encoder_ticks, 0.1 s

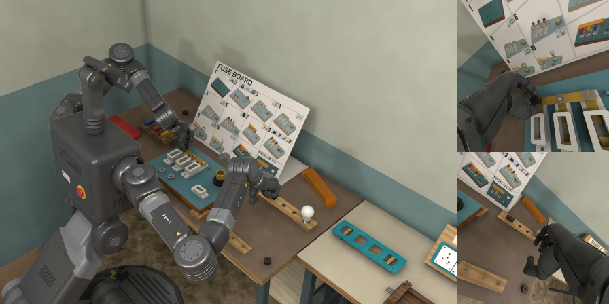R joints 102 104 -80 130 82 -70 28, 358 -417 172, 0 0 -100, 100 0 0, 15, tips 18 25 107, 17 68 108, 6 43 74, -10 40 66, -21 39 60. L joints 114 22 -114 123 64 -87 125, 428 71 78, -1 0 -100, -93 -37 0, 17, tips 15 -29 125, 23 -62 125, 6 -61 124, -10 -43 56, -22 -42 51. Torso joints 223. Base. Camera -507 -1193 1272, 53 58 -62, 74 -67 1
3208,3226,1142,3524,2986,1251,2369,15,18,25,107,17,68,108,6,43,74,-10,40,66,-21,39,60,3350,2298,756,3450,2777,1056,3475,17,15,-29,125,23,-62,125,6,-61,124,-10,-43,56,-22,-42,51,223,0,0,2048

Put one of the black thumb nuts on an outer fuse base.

3207,3226,1142,3523,2985,1251,2369,16,18,26,107,17,68,108,6,43,74,-10,40,65,-21,39,59,3372,2412,715,3504,2665,1278,3170,2,14,-44,121,22,-57,124,6,-54,121,-10,-43,56,-21,-41,51,223,0,0,2048
